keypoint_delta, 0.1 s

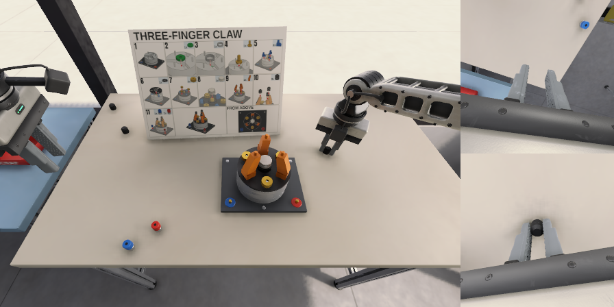R 288 476 395, 0 100 0, 87 1 -50, 17. L -314 295 223, 0 100 0, 16 0 -99, 26. Base. Head 0 52. Camera 493, 0 78 62, 100 0 0

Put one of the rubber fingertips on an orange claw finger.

R500490500507500496493500504 L500500500 B500500500
